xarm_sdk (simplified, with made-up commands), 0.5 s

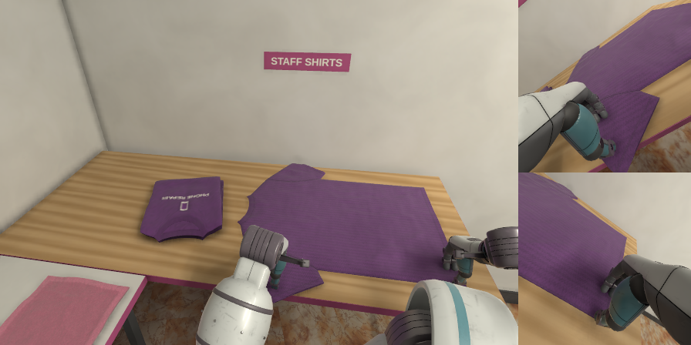R 560 52 821, 0 0 -100, 98 18 0, 39, tips 21 28 153, 30 88 155, 6 88 154. L 391 532 822, 0 0 -100, -99 -17 0, 50, tips 21 -23 153, 30 -93 154, 6 -93 154. Base. Camera -213 353 1573, 79 30 -54, 34 -94 -2
right.set_servo_cartesian([560.3, 51.8, 821.2, -179.9, 0.1, 100.1])
right.set_gripper_position(281)
right.move_thumb(21.3, 28.1, 153.3)
right.move_index(29.7, 87.9, 154.6)
right.move_middle(5.9, 87.8, 154.4)
left.set_servo_cartesian([391.3, 531.8, 821.8, -180.0, 0.1, -80.2])
left.set_gripper_position(355)
left.move_thumb(21.4, -23.0, 153.3)
left.move_index(29.6, -93.1, 154.3)
left.move_middle(6.0, -93.1, 154.3)
base.move(0.0, 0.0, 0.0)

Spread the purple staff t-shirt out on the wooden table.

right.set_servo_cartesian([565.4, 52.5, 818.9, -181.0, 0.2, 100.1])
right.set_gripper_position(164)
right.move_thumb(21.4, 35.2, 153.3)
right.move_index(29.7, 78.6, 154.6)
right.move_middle(6.0, 78.6, 154.4)
left.set_servo_cartesian([396.6, 533.2, 819.6, -178.2, 0.1, -80.2])
left.set_gripper_position(246)
left.move_thumb(21.3, -29.6, 153.3)
left.move_index(29.6, -84.9, 154.4)
left.move_middle(6.0, -83.7, 154.3)
